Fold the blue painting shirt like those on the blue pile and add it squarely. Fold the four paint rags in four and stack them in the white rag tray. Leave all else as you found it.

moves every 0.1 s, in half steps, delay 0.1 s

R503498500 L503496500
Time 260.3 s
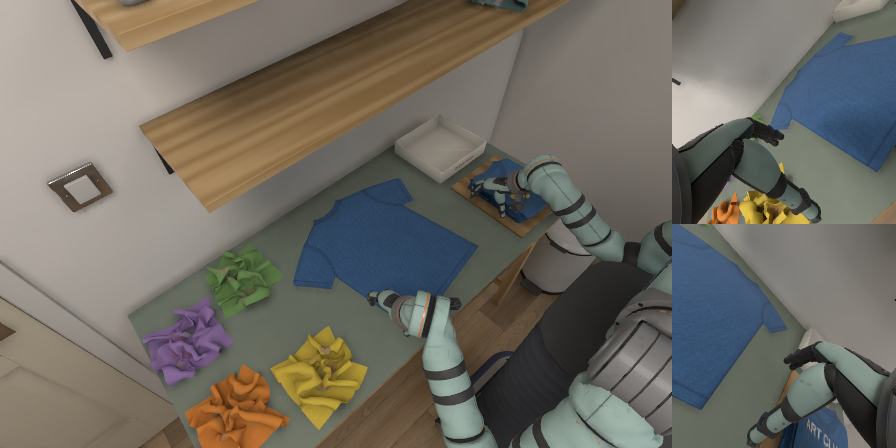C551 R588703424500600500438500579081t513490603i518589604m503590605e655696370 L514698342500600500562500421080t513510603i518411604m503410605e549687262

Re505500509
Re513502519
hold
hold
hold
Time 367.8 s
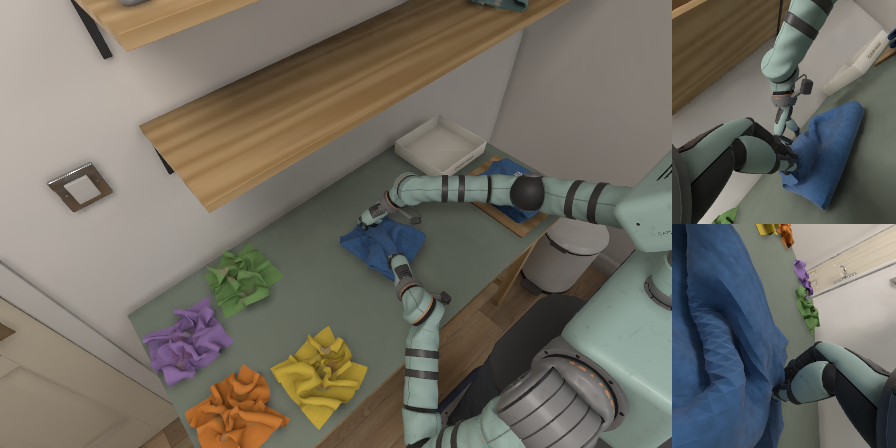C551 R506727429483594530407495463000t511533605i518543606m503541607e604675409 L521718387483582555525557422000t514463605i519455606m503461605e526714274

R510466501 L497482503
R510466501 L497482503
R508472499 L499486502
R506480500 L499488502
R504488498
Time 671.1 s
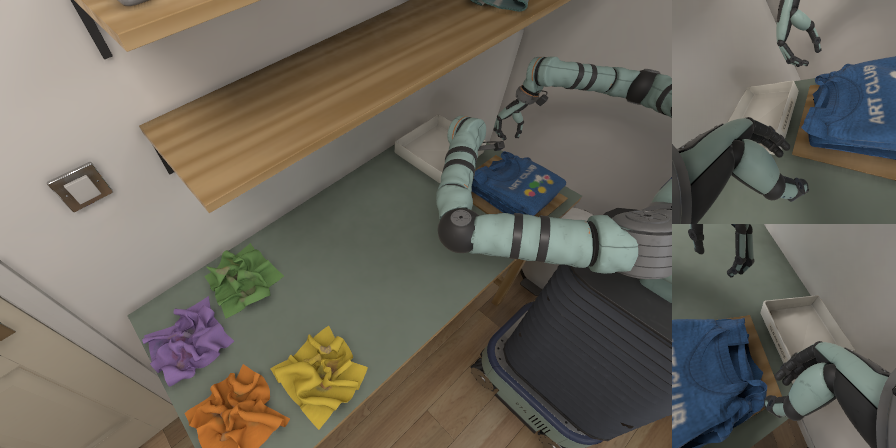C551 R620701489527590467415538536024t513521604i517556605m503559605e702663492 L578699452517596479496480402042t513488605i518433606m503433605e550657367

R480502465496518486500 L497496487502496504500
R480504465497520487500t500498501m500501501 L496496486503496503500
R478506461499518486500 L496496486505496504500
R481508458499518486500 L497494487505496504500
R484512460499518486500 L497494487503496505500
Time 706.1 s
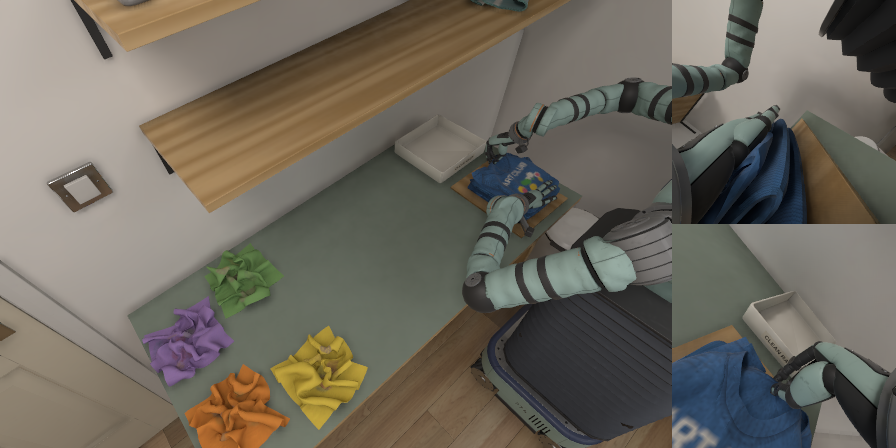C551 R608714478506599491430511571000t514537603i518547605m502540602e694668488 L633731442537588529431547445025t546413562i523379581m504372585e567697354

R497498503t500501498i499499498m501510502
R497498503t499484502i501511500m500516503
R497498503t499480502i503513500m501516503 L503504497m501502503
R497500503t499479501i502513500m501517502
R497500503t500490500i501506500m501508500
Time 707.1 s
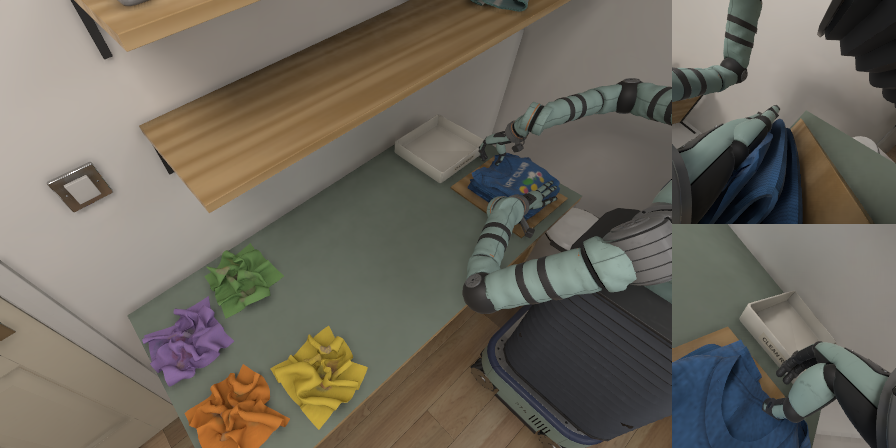C551 R607715480506599491430511571031t513518604i518561605m504561605e693668488 L633732442537588529431547445025t546413562i523379581m504371585e567697353

R499476502 Lt498500500
R499470502 Lm501503503
R499468502 Lt497499500
R499468502
R502474501 Lm500504504
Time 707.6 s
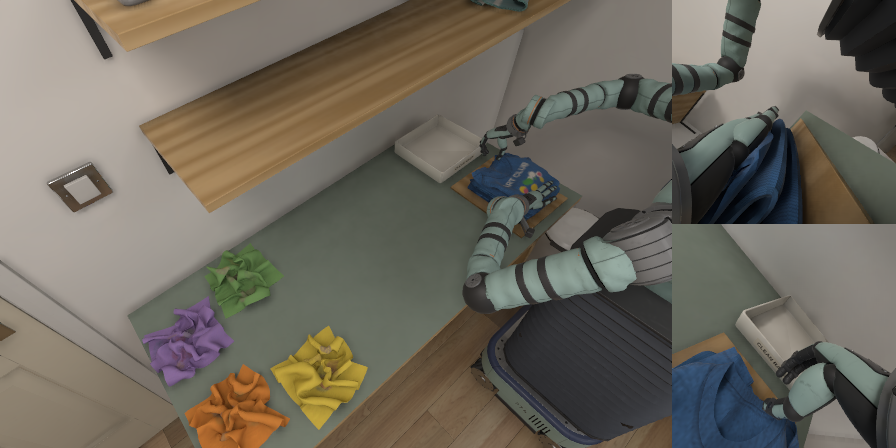C551 R606708481506599491430510571030t513518604i518561605m504561605e692664489 L633732442537588529431547445024t544412562i523379581m504371585e567697353

R502480501
hold
L501504498t498500500
hold
L501502498t498499500m501503504
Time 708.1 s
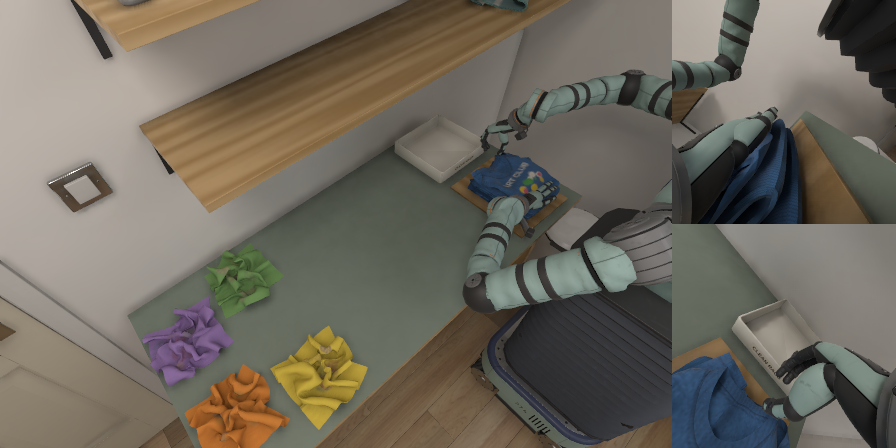C551 R606705481506599491430511571030t513518604i518561605m504561605e692663489 L633732442537588529431547445024t541412562i523379581m503371585e567697353

hold
hold
R500496500
Lt501501500m501504504
R500498500
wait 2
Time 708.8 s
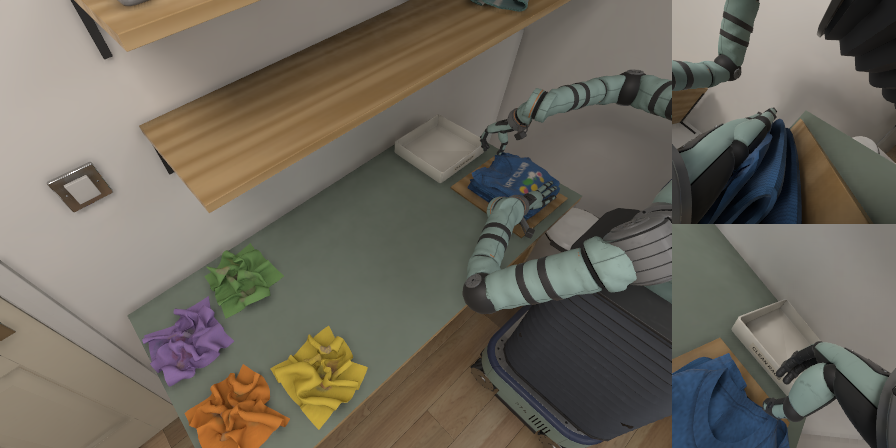C551 R606705481506599491430511571030t513518604i518561605m504561605e692663489 L633732442537588529431547445024t541412562i523379581m504371585e567697353

hold
R504492495502500501500 L501486498
R507486495503500503500 L501468498
R509480492505498504500 L500448497
R512476489505498504500 L498434496t504500500m500499499
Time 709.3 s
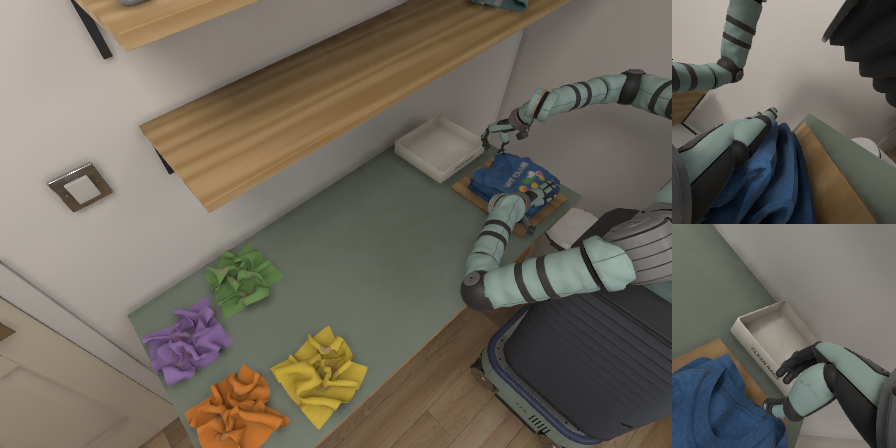C551 R607703480505600493430508571030t513518604i518561605m504561605e693662490 L632725441536588529430547445022t542412562i523379581m504374589e565694354

R515474489506498502500 L495436493497494500500m499497497
R516474487507498504500 L489444488495486503500t504501500
R517476486506498505500 L477452481492480506500
R520476485505496504500 L465458476492478506500
R522478487503496503500 L455464470491476508500
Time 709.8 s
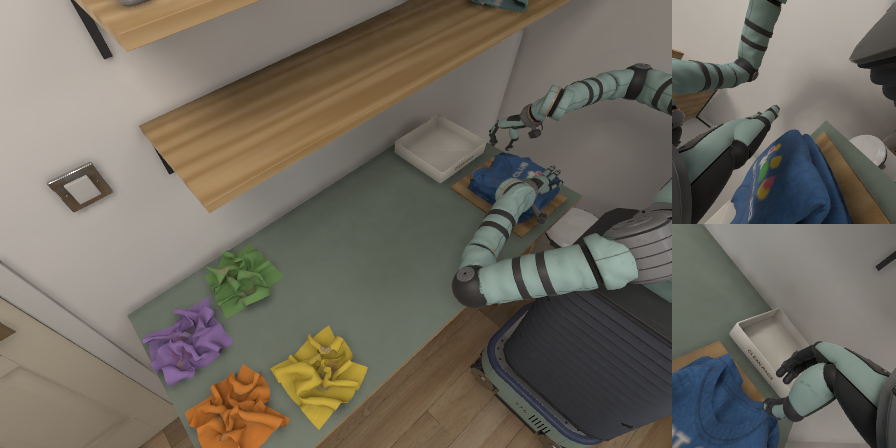C551 R611696477501600499428501569030t513518604i518561605m504561605e696659491 L627711438529591529437541434025t547413562i523379581m503372586e559686350

R522482487502494501500 L446468465491474508500e481472451
R524484487500492500500 L441472464491474508500e483468446
R524484487500492500500 L441474464491476508500e483460449
R526484488500494500500 L446478465491476508500
R529486488500494500500 L449480468489474507500
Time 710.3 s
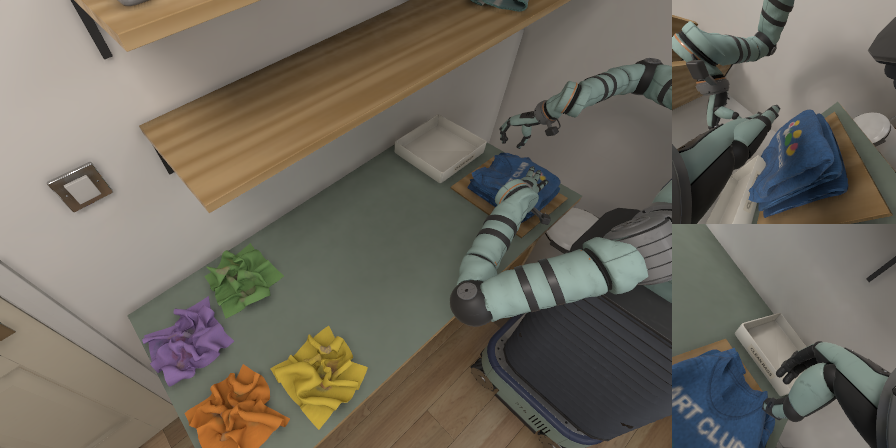C551 R617692474500600500424500565030t513518604i518561605m504561605e702656493 L610704428515595526453530417025t547413562i523379581m503371586e554676335

R529488488500492500500 L452482470489474507500
R527488486500492500500 L455482473488476505500
R528488485500492500500 L458484472489476504500
R527490486498492499500 L459484474489474504500
R527490486498492499500 L459486474489474504500e499474473
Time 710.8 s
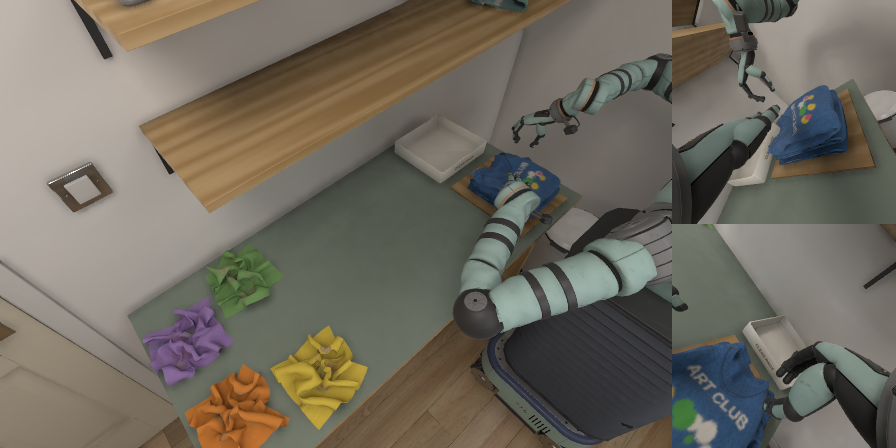C551 R625690471500600500419500559030t513518604i518561605m504561605e709655494 L597700419506598518474519405025t547413562i523379581m503371586e552664326

R529490488500492500500 L461488475489476504500e513524475
R527492486500494500500 L464490478489478504500e534586481
R523494488501494498500 L467492480490478502500e549620494
R518494491501494498500 L474496484493482502500e549606507
R514496493 L483498489495488503500e540576515
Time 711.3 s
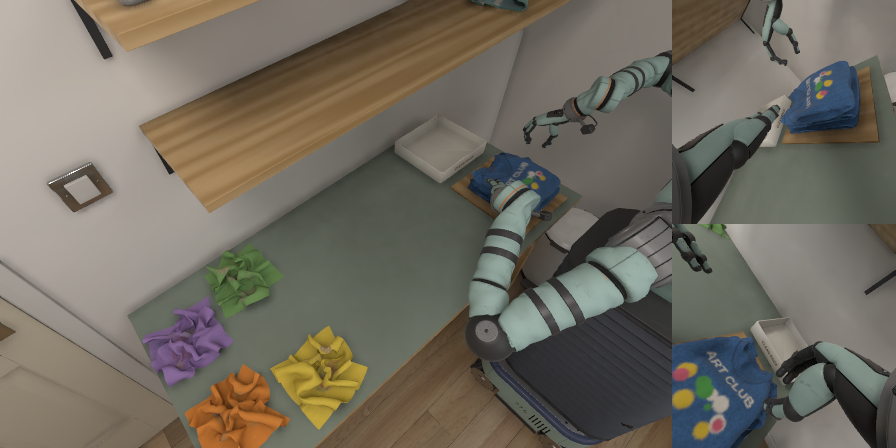C551 R631689468500600501415500553030t513518604i518561605m504561605e714653495 L587698413502599510494510401025t547413562i523379581m503371586e561683321

L492498494e524540512
Le508514506
hold
R501496498
hold
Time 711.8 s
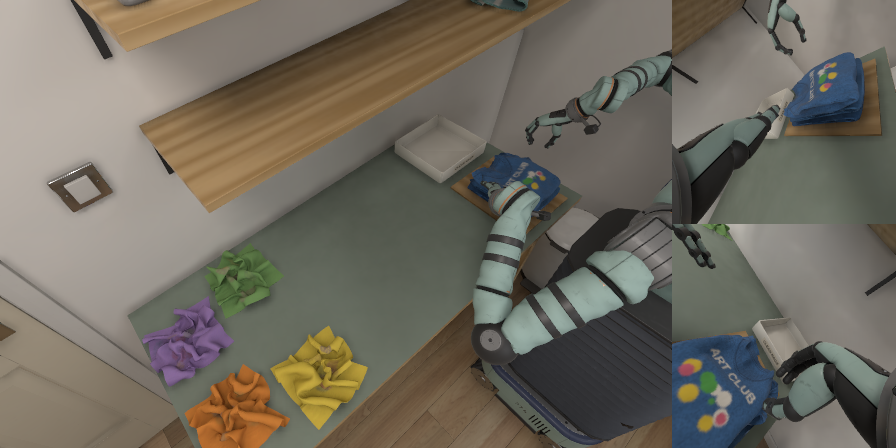C551 R632688467500600500415500553030t513518604i518561605m504561605e715653495 L586698412500600509497509400025t547413562i523379581m503371586e564688323

hold
Lt502501501i500501502
Lt516516510i498508509m500505505
Lt518540525i497515515m500514512
Lt500564538i496523518m500528517
Lt464577534i497523515m500530514
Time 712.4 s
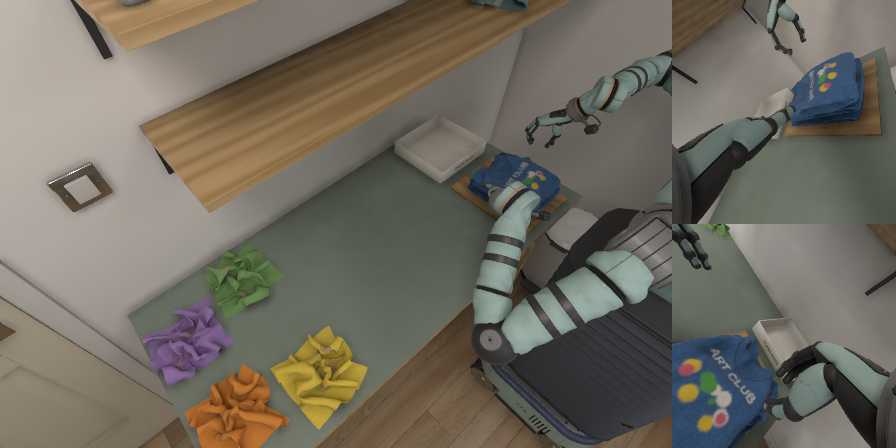C551 R632688468500600500415500553030t513518604i518561605m504561605e715653495 L586698412500600509496509400044t564447585i520393595m503386598e564688323

Lt454562519i498517509
Lm500513502
Lt483519498
Lt492508498
Lt493504498
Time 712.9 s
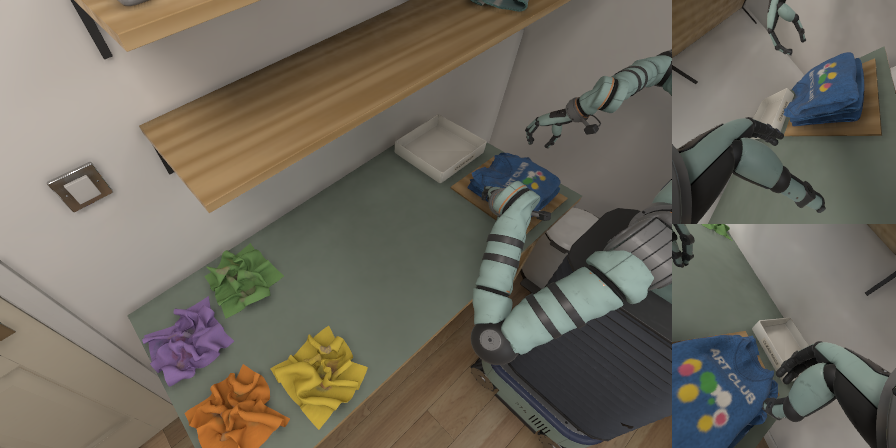C551 R632688467500600500415500553030t513518604i518561605m504561605e715653495 L586698412500600509496509400080t518509604i518410604m504410605e564688323

Lt495501499
B500501500
B500506500
B499512500
B499518500
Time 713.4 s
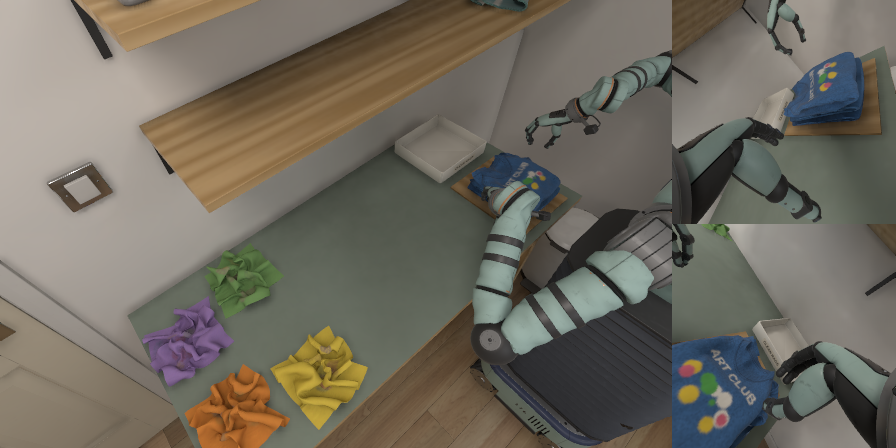C551 R630689466500600500415500553030t513518604i518561605m504561605e713653493 L585698411500600508496508400080t513510603i518410604m504410605e562688321

R498496493500500500500 B499524500
B498530500
B498535500
R498496496 B498541500
B497546500
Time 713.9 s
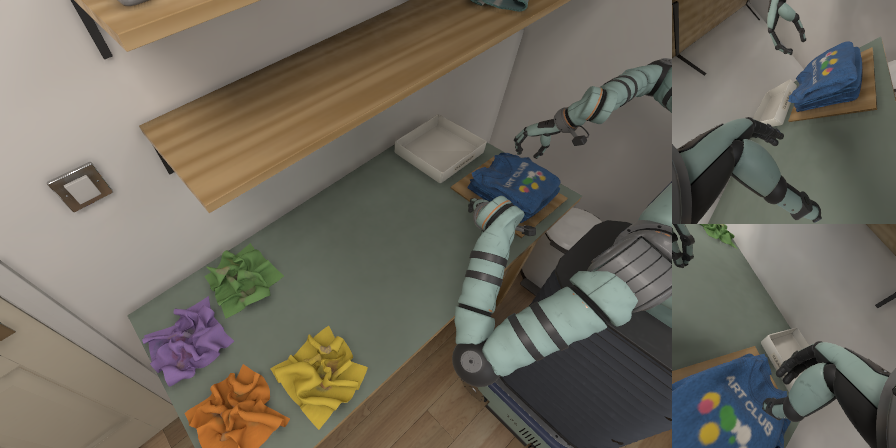C551 R617688454500600500415500553030t513518604i518561605m504561605e700653481 L571698399500600509496509400080t513510603i518410604m504410605e549688309

B497550499
B497554499
B496559500
B496562500
B496565500
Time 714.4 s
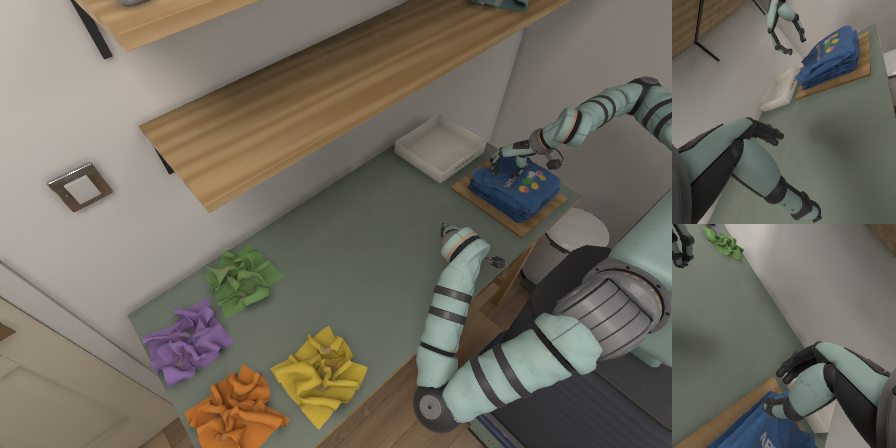C551 R594688434500600500415500553030t513518604i518561605m504561605e677653460 L548698379500600509496509400080t513510603i518410604m504410605e525688289

B496567500
B496569500
B496571500
B496571500
B496572499
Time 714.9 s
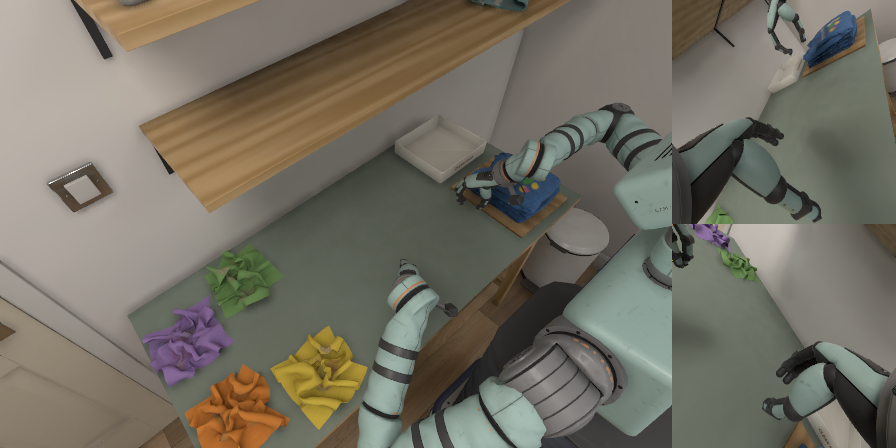C551 R565688408500600500415500553030t513518604i518561605m504561605e648653435 L519698353500600509496509400080t513510603i518410604m504410605e497688263

B496572499
B496571500
B496569500
B496567500
B496565500
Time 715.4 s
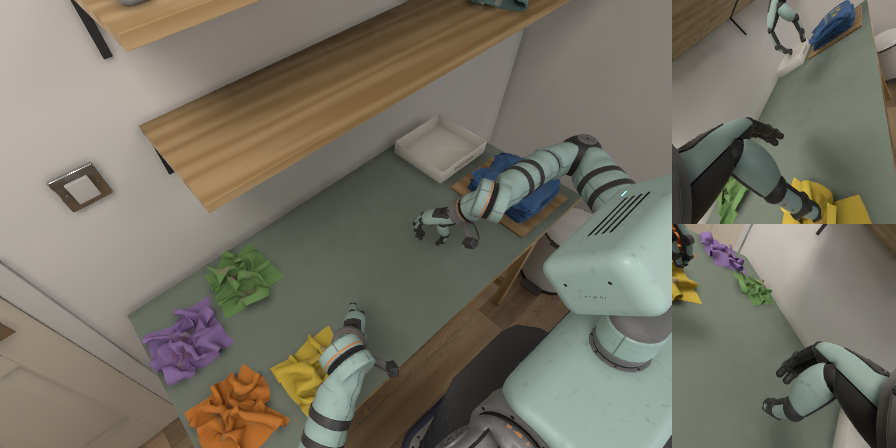C551 R535688382500600500415500553030t513518604i518561605m504561605e619653409 L490699327501600509496509400080t513510603i518410604m504410605e467688237

B496563500
B496560499
B497556499
B497552500
B497547500
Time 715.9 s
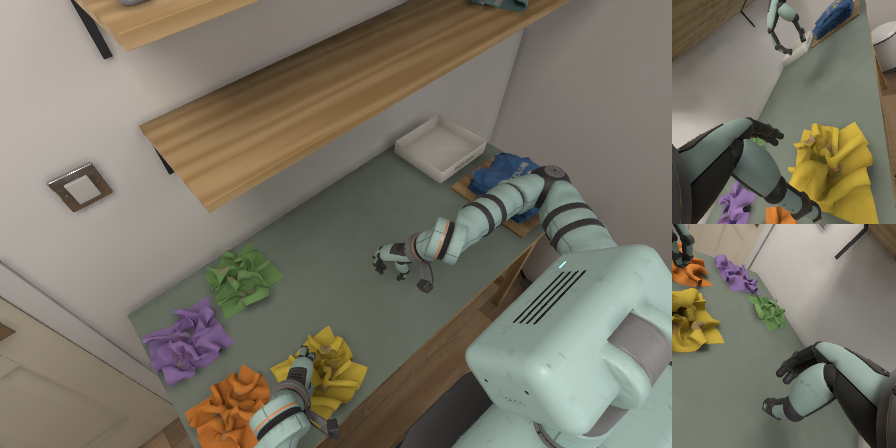C551 R511688360500600500415500553030t513518604i518561605m504561605e595653387 L465699305501600509496509400080t513510603i518410604m504410605e443688216

B498542500
B498537500
B498532500
B498526500
B499520500
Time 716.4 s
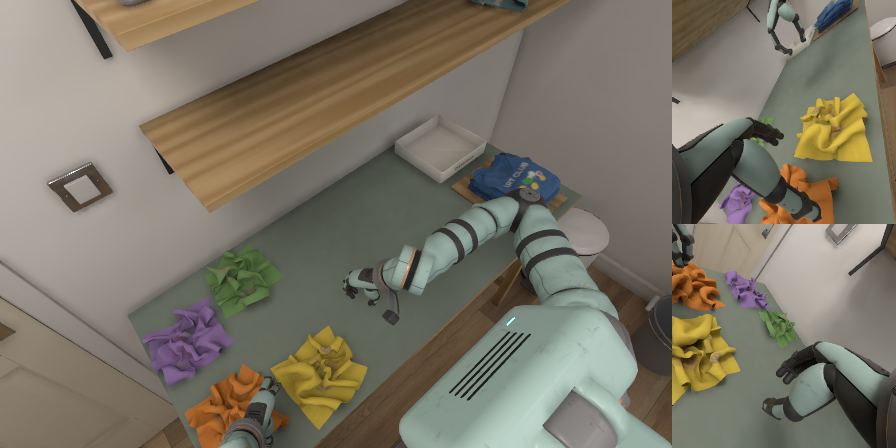C551 R496688347500600500416500554030t513518604i518561605m504561605e580653374 L451699292501600509496509400080t513510603i518410604m504410605e428688203

B499514500
B499508500
hold
hold
hold
